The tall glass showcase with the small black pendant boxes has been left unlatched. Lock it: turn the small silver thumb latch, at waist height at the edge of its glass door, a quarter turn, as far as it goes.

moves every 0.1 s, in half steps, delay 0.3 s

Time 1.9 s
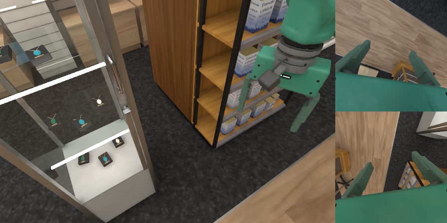C550 R548588320495599489416502554104e637565322 L570584228491599506574503567104e665552221

hold
B499497504
B496490513
B492480527
B489470540
B487462551
B485455561
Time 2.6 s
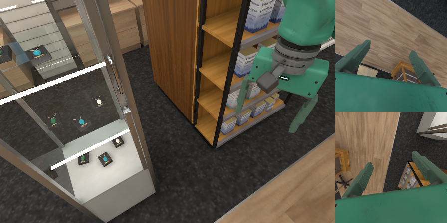C550 R546588319495599489414502552104e636565324 L570584227490599505572503569104e666552223

B483448569
B482445573
B481443576
B481444575
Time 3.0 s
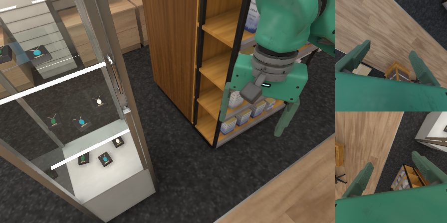C550 R535588314498599489406502534104e621565336 L575584229489599503558503581104e670552243

B482445573
B484449567
B485456559
B487463551
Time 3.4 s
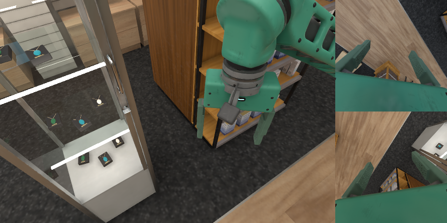C550 R523588307500599489401502515104e606565344 L581584231489599501541503591104e671552261

B490471540
B493480526
B496490513
hold
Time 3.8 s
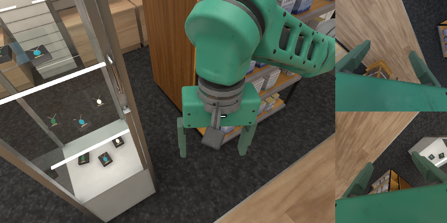C550 R514588298502599489400502497104e586565350 L584584234489599499523503597104e667552283

hold
hold
hold
hold
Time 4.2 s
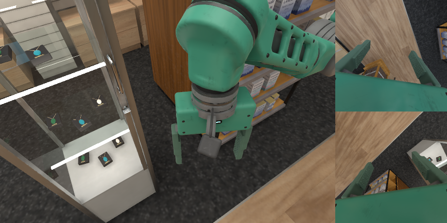C550 R513588297502599489400502495104e584565351 L585584235489599499521503598104e666552285

hold
R490510507505506508460
R479522516512512518460
R472534523515516526460e518532510
R466542529517518530500
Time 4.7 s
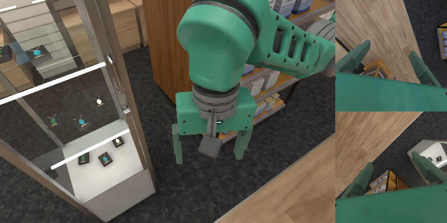C550 R513588297502599489400502495104e584565351 L585584235489599499521503598104e666551285

R460550533518520531500
R456550535518520531460
R454552539520520530460
R457550540520518530460
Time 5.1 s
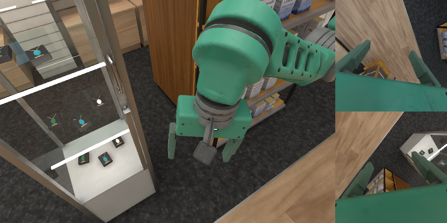C550 R508595301486599499401486504100e587571352 L585585235489599499521503598104e666552285

R457548540518518531460
R456548543518520531466
R457546544518520529500
R456544543520520530500
